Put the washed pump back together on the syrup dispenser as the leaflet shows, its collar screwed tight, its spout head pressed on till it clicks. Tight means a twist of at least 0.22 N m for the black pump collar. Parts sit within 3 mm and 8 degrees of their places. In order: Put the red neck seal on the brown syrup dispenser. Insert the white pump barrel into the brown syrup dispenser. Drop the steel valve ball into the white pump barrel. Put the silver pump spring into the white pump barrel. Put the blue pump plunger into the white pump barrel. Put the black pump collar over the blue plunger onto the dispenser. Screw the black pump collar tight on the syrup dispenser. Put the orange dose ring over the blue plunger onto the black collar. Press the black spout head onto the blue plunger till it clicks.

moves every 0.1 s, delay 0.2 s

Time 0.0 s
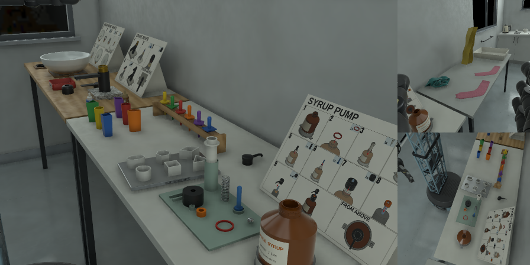C520 R437507401587507452451513414152t500408676i530590678m500590678r470590678e432400444

hold
Ri500503499r500503499
Ri500513494r500513494
Ri500520490r500520490
Ri500528483r500528483
Ri500521485r500521485
Ri500511491r500511491
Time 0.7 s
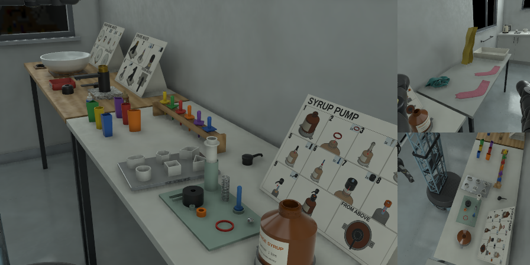C520 R437507401587507452451513414152t500407676i530611668m500590678r470611668e432400444

Ri500505496r500505496
Ri500503497r500503497
Ri500507494r500507494
Rt500504500m500497500
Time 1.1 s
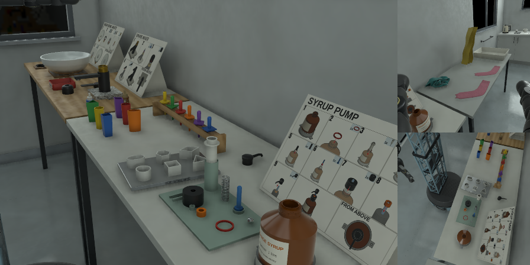C520 R437507401587507452451513414152t500407676i530619662m500590678r470619662e432400444

R500501500t500507500m500493500e492497497
Rt500510500m500490500e490496496
Rt500510499m500490499
Rt500510499m500490499
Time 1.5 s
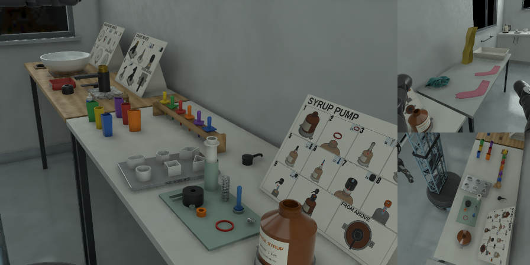C520 R437507401587507452451513414145t500414676i530625657m500583679r470625657e430400443

Rt500508500m500490500
Rt500506500m500490500
Rt500506500m500489500
R500502500t500507500m500489500e500503500
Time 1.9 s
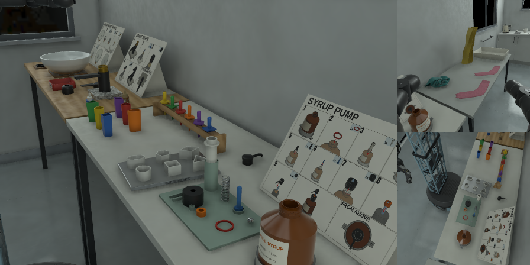C520 R437507401587507452451513414122t500425676i530625657m500570678r470625657e430399443

R500507501t500508500m500489500e500507500
R500512501t500508499m500489500e500512500
R500517500t500508500m500489500e500517500
R500521500t500508499m500488497e500521499
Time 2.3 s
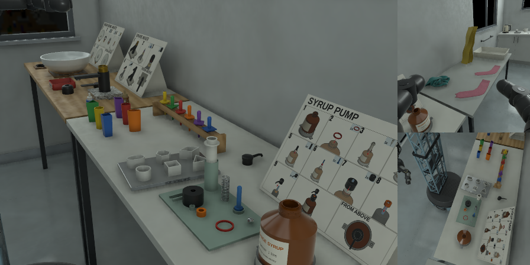C520 R437510401587507452451513414100t500433676i530625657m500556678r470625657e430402443

R500525500t500509500m500488492e500525498
R500525500t500510500m500489488e500526498
R500525500t500510500m500494491e500525498
R500522501t500509499m500496492e500523499
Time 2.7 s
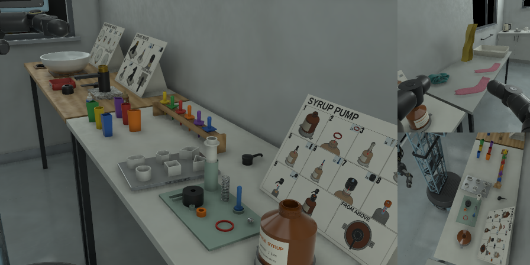C520 R437520401587507452451513414075t500442676i530625657m500540670r470625657e430412443

R499520501t500510495m500497494e500520500
R499520500t500511490m500497495e500520501
R500521500t500511485e500522501
R500523500t500509491m500498499e500523500
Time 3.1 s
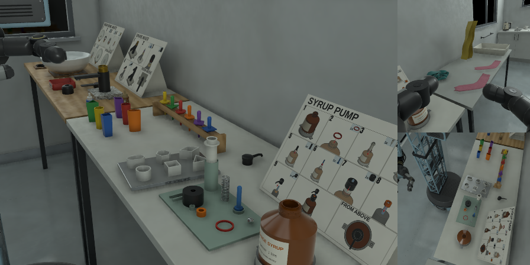C520 R437529401587507452451513414057t500455671i530625657m500535661r470625657e430421442

R500521500t500506500i500497502m500492497r500497502e500521501
R500522500t500507503i500494505m500485494r500494505e500522500
R500520501t500495503i500501499m500502501r500501499e500521501
R500522501t500497495e500522500
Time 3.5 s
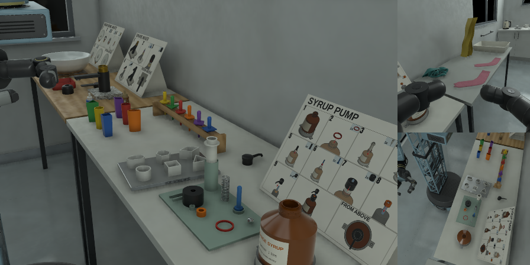C520 R437538401587507452451513414039t500465664i530622660m500527657r470622660e430431442

R500522500t500498493m500510503e500522500
R500523500e500523499
R500521500e500521500
R500520500e500520501
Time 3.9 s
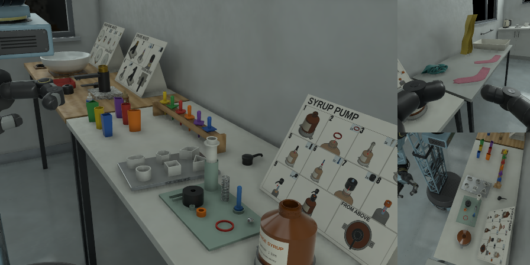C520 R437548401587507452451513414047t500464659i530624657m500534660r470624657e430440442

R500521500e500521500
R500521500e500521500
R500521500e500521500
R500520500e500520501
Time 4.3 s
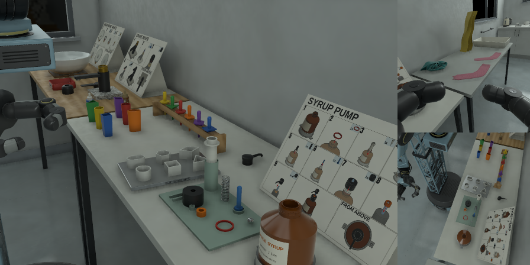C520 R437556401587507452451513414048t500464658i530625657m500535660r470625657e430449442

R499521501e500521500
R499521501e500521500
R500519500e500519502
R500514500e499514504
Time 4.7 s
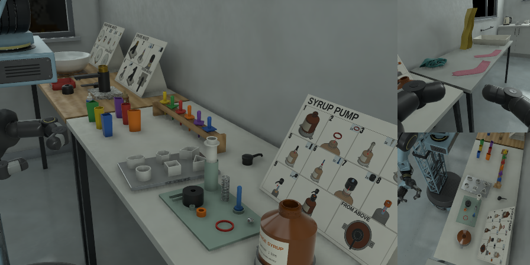C520 R437566401587507452451513414048t500464658i530625657m500535660r470625657e430458442

R500509500e499509503
R500504500
hold
hold
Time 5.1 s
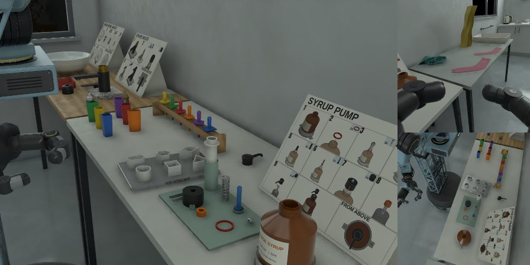C520 R437569401587507452451513414048t500464658i530625657m500535660r470625657e429462443

hold
R506501506502500501500e494492503
R514503512504500501500e487484504
R524507521507499503500e479474507
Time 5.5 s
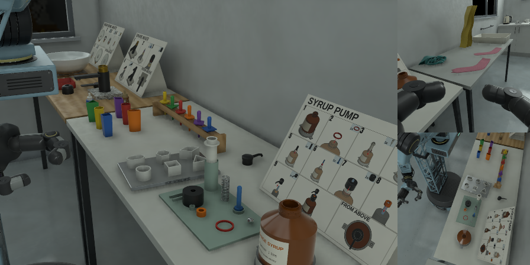C520 R439570402587508452451514414048t500464658i530625657m500535660r470625657e429461444

R533512528510498505500e478470510
R540515534513496507500e493471519
R544518538515494509500e511475529
R546520538516491512500
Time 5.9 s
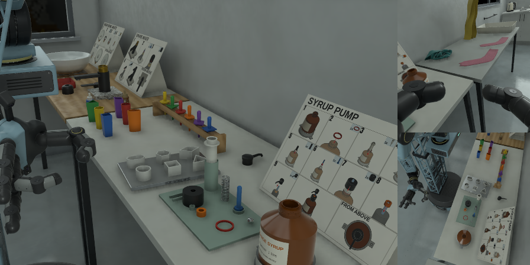C520 R451574412588518455452523415048t500464658i530625657m500535660r470625657e422450448

R545521537515488514500
R542520534512487517500
R540519532508486519500
R537517529504486519500
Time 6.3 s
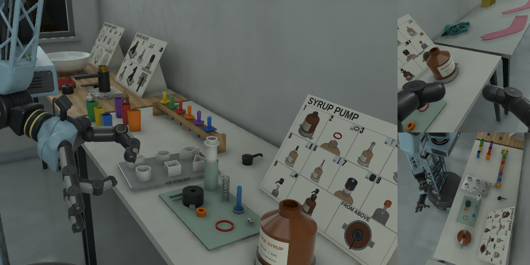C520 R469584428587541474460532414048t500464658i530625657m500535660r470625657e430442462

R534517527502486520500
R532517525500486521500
R531517524498486521500
R530517524497487521500
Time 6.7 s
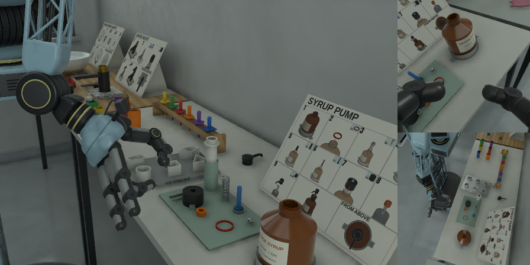C520 R484592440576564493470526408048t500464658i530625657m500535660r470625657e437436478

R529517522497488521500
R528517521497489521500
R526518520496490521500
R524518518496492519500e525509529
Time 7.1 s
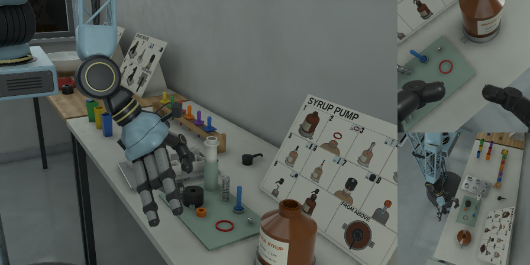C520 R497601450552585502482514403048t500464658i530625657m500535660r470625657e443434490

R522517516497493516500e533515536
R520518516497493515500e535519538
R519521515497494516500
R519523515497494516500e538529540
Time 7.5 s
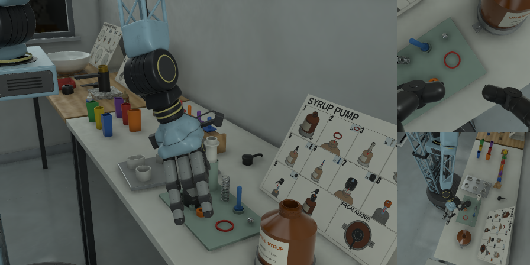C520 R506608457530595503491506401048t500464658i530625657m500535660r470625657e455440503

R519525515497494515500e536533536
R517529513497495515500e535538533
R513532510498496514500
R509529507498497511500
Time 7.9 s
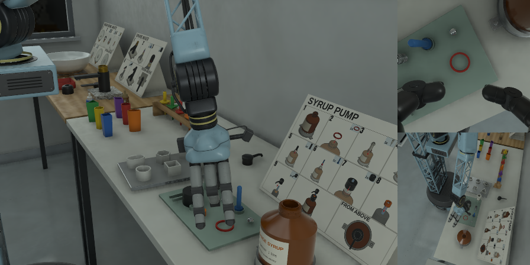C520 R512618462512599501497502400048t500464658i530625657m500535660r470625657e470453517

R504521504499498507500
R501513501
R500508500
hold
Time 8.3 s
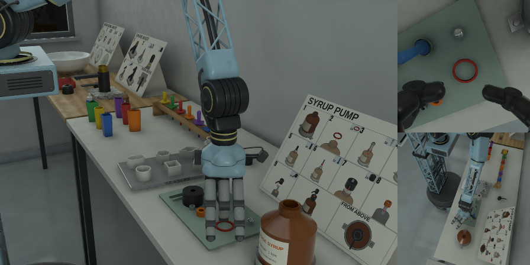C520 R514627464500600500500500400048t500464658i530625657m500535660r470625657e478465524

hold
hold
hold
R504506498
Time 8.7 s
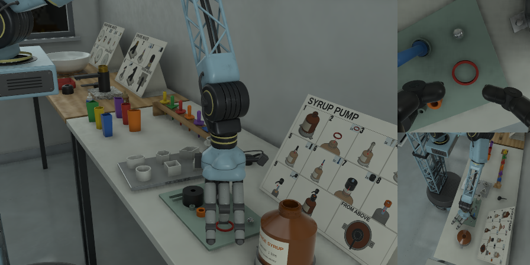C520 R514628464500600500500500400048t500464658i530625657m500535660r470625657e479466524

R508512498
R508516498
R504515499
R501511500499500500500
R500507500
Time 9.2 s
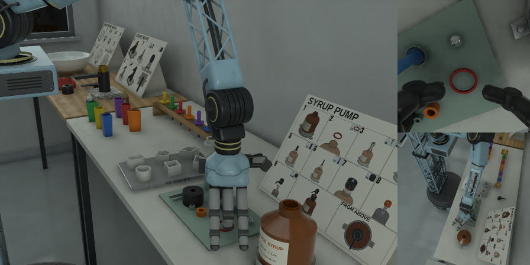C520 R517633464500600500500500400048t500464658i530625657m500535660r470625657e481471523

hold
hold
hold
hold
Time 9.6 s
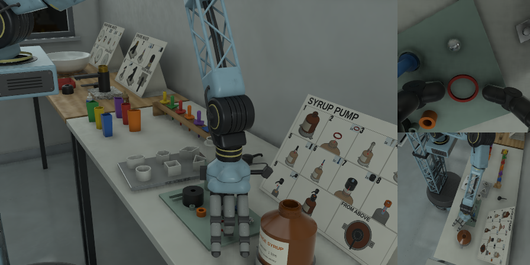C520 R517636464500600499500499400048t500464658i530625657m500535660r470625657e482473523

R500501500
R499502500
hold
hold
hold
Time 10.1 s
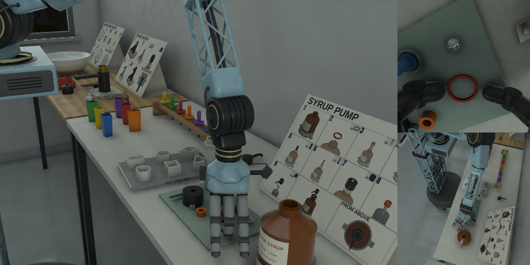C520 R517636464500600499500499400048t500464658i530625657m500535660r470625657e482473523

R500501500
hold
R500501500
hold
hold
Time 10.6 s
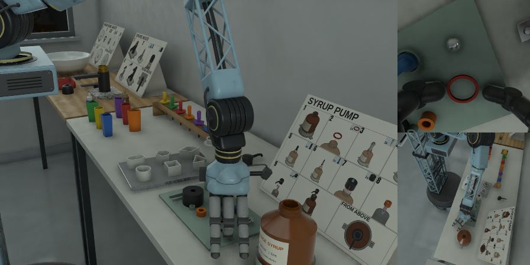C520 R517637464500600499500499400048t500464658i530625657m500535660r470625657e482473522

Rt500502500m500496500
Rt500506500m500493500
Rt500509500m500490500
Rt500507500m500494500
Rt500502500m500499500
Ri500498501m500497498r500498501
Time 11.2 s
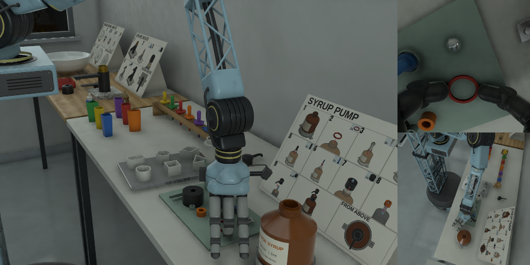C520 R517637464500600499500499400037t500469659i530625657m500529661r470625657e482473522

Rt500503498i500494505m500494497r500494505
Ri500493506r500493506
Ri500492506r500492506
Ri500492506r500492506
R500496500i500492506m500495499r500492506
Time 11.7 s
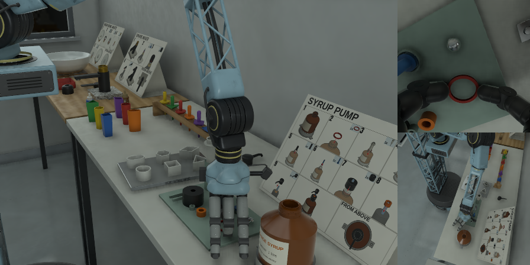C520 R517637464500600499500499400036t500468658i530616664m500528660r470616664e482473522

R500487500500499500500i500492505r500492505
R500473499501497500500i500492505r500492505
R499459497501494499500i500493504r500493504
R499448493502490499500i500493504r500493504
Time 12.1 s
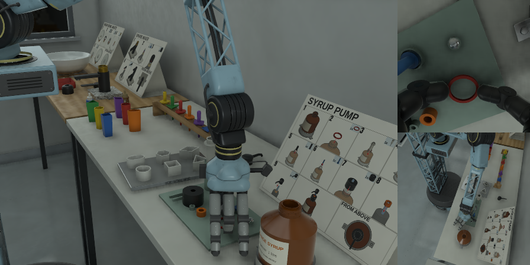C520 R517631464500600500502500400036t500469658i530607670m500528660r470607670e480469523

R498441489503487499500e476461498
R499438485503484499500
R500438483503482499500
R501438480503481498500
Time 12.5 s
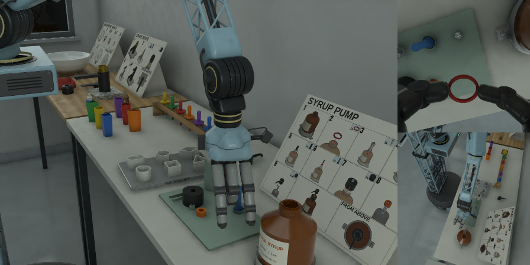C520 R517605459503600503523503403036t500469658i530601673m500528660r470601673e470453522

R503439477503480498500
R505441474503479498500
R508443472503479497500
R515449467503479497500
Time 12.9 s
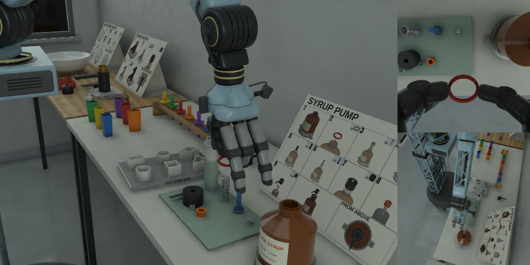C520 R518582450504600507547504412036t500469658i530601674m500528660r470601673e458440516

R524458462503479496500e497505472
R534481463503479496500e510520468
R542511469502480496500
R542536477502482496500
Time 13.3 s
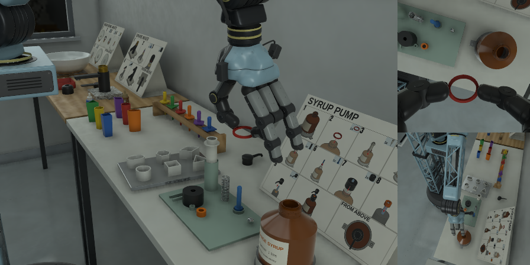C520 R529566435507599513575504434036t500469658i530601674m500528660r470601674e456440504

R538550486502484496500
R530553493501487496500
R522549498501490496500
R515540499500493496500
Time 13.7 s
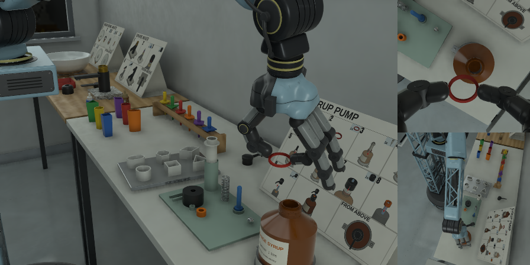C520 R542582429507598517587503450036t500469658i530601674m500528660r470601674e466459491

R508529500500495497500
R504519501
R502511501
R500507501500500499500
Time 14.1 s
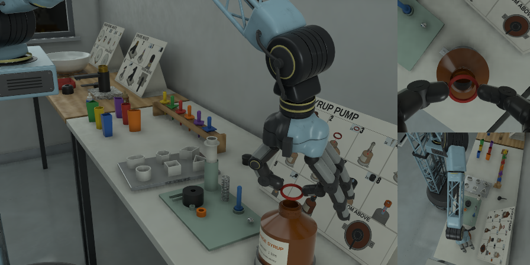C520 R546595429509598518590500457036t500469658i530601674m500528660r470601674e470468487

hold
hold
hold
R498503500499500499500
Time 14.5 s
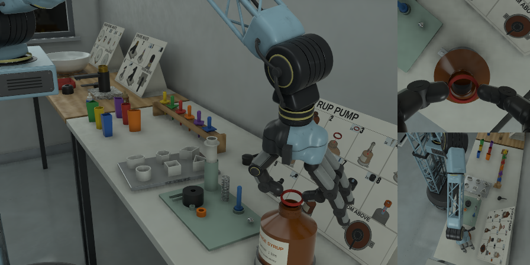C520 R546597429509598519590499457036t500469658i530601674m500528660r470601674e470468486

R496505499498500498500
R497506500498500498500
R499506500
R500505501
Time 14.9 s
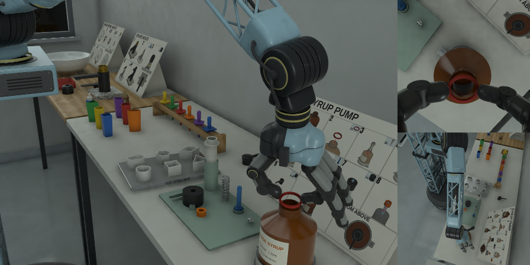C520 R546598429511598517590497457036t500469658i530601674m500528660r470601674e469467486

hold
R501500502498500501500
R501500503496500502500
R502501503493500503500
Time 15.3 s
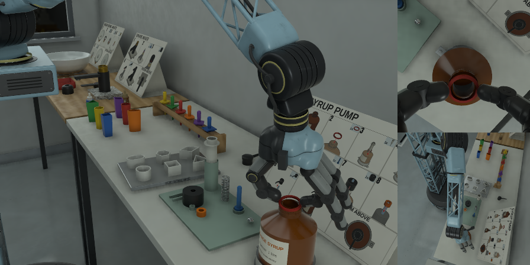C520 R546600429511598516590496457036t500469658i530601674m500528660r470601674e470467487

R500502501490501504500
R501502502489500505500
R501502502490500506500
R500502500493500504500
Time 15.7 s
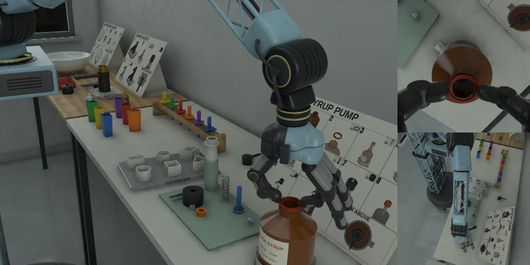C520 R546601430506600504590496457036t500469658i530601674m500528660r470601674e473467496

hold
hold
hold
Rt500502499m500496498
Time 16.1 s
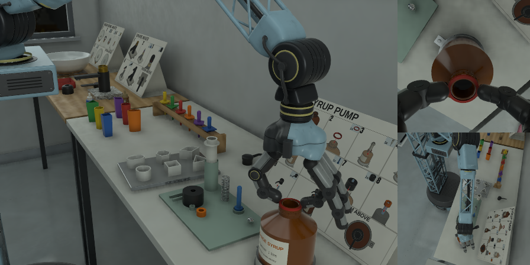C520 R546601430503600498590497458036t500469658i530601674m500528660r470601674e475468500

Rt500501500m500499500
Rt500499500m500501500
hold
Rt500498500m500502500
Rt500498500
Rt500496500i500503498m500504500r500503498
Ri500513492m500504500r500513492
Ri500518488r500518488
Rt500499500i500517488r500517488
R500498500i500511492r500511492
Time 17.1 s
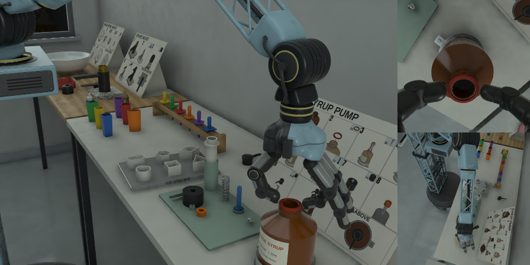C520 R546601429503600498591497458045t500465658i530611667m500533660r470611667e475468500

R500489501i500507495r500507495
R500480501i500504497r500504497
R499476501e496489507
R499478500
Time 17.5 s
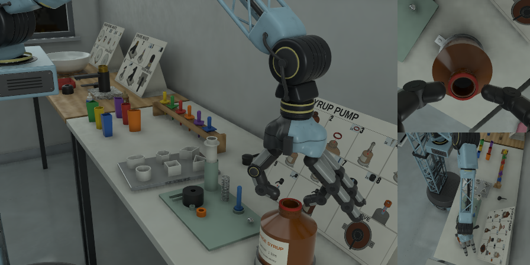C520 R546597430503600498591497458046t500464658i530624658m500534660r470624658e474466501

R500484500
R500490500
hold
Ri500500499
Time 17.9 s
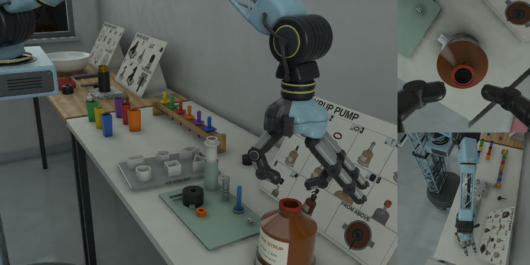C520 R546590430503600498591497458046t500464658i530624657m500534660r470624657e473463503

hold
Ri500502498
hold
Rt500494507m500507506
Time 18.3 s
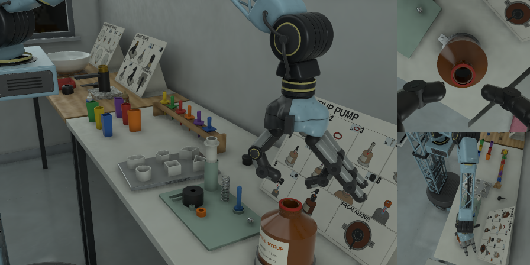C520 R546590430503600498591497458046t500464658i530621661m500534660r470624657e473463503

Rt500477517m500524516
Rt500456519m500544518
Rt500457512m500547510
Rt500465502
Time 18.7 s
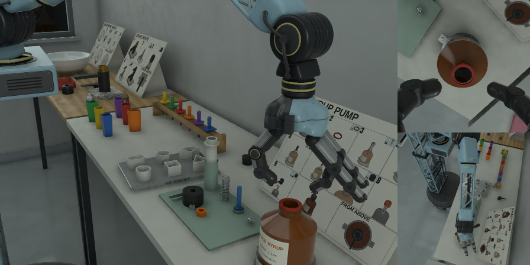C520 R546590430503600498591497458093t500443674i530623659m500559677r470624657e473463503

hold
Rt500491498m500503499
Rt500497499
R499499502t500501500i500502498m500499500
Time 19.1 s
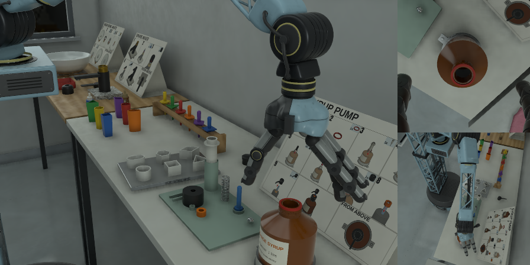C520 R546590430503600498591497458152t500408677i530623658m500590678r470624657e473463503

R496497507499502499500t500505500m500495500
R492495514498505498500t500508499m500492500
R489494520497507497500t500509499i500502498m500490500
R487495524496509497500t500510499m500490499
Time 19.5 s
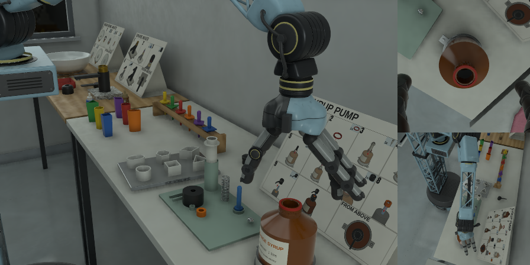C520 R544589432504600496589495455148t500413677i530623659m500584679r470624657e472459506

R487496525496511497500t500509500m500490500
R487497526496511496500t500508500m500490500
R486498525496512495500t500506500m500490500
R486498525495513495500t500506500m500489500
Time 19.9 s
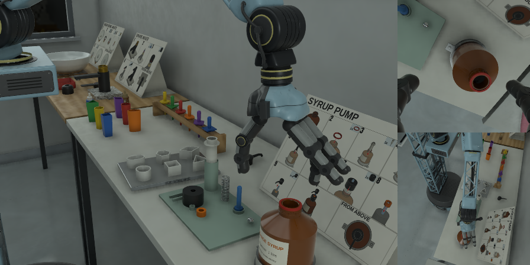C520 R539587442509599490581487443124t500424676i530622660m500572678r470624657e468450517

R486497526496514495500t500507500m500489500
R487498526496514494500t500508499m500489500
R486498525496514493500t500508499m500489500
R486499526496515492500t500508500m500489500
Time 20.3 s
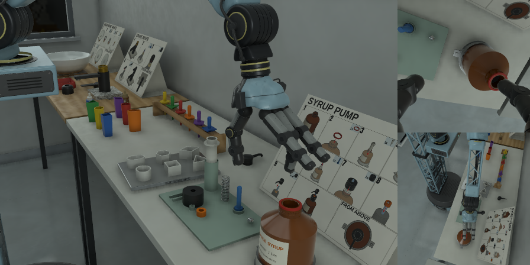C520 R534586453514597482566477429103t500432676i530622660m500558678r470624657e463443530

R487498526496515492500t500508500m500488500
R487498525496515491500t500509500m500488500
R487499524497515491500t500510500m500488500
R486499524498515490500t500510500m500489500
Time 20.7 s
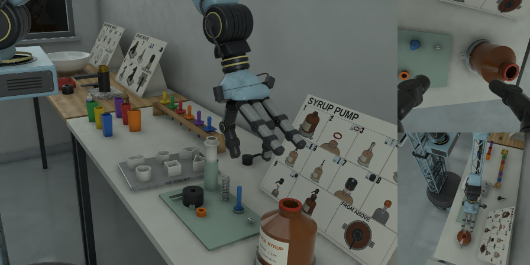C520 R528586463522594473546466418080t500441676i530622660m500544678r470624657e458438542

R487499524498515490500t500509500m500495500
R487499524499514489500t500510500m500495500
R488500524499514489500t500511500
R487500522500514489500t500512500
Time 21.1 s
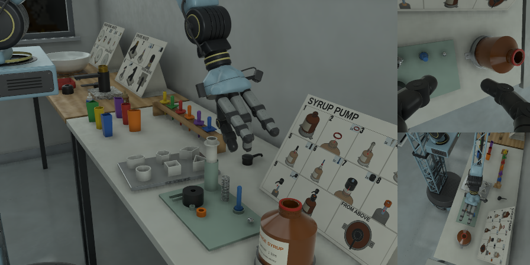C520 R522585474530588464518458411058t500453676i530622660m500534678r470624657e452433550

R488500524500513489500t500501500m500498500
R487499523501513488500t500507499i500501499m500487497r500498501
R487500523501513488500t500502500i500503497m500500499r500500499e486485478
R487500523502513487500t500505500m500503500e489488479
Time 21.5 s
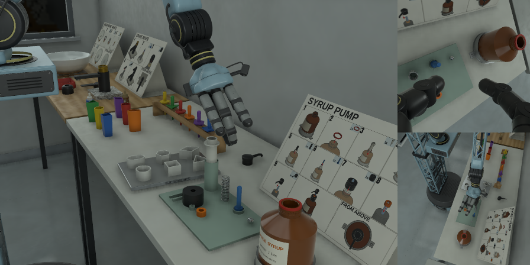C520 R518585483536584459496457410047t500459676i530622660m500530678r470624658e446428549

R488500524502512487500t500504500i500505496r500503497e491492485
R488500525503512487500m500503501r500503497e494495491
R488500524503512487500i500503497r500503497e496497496
R487500524504511487500r500503497
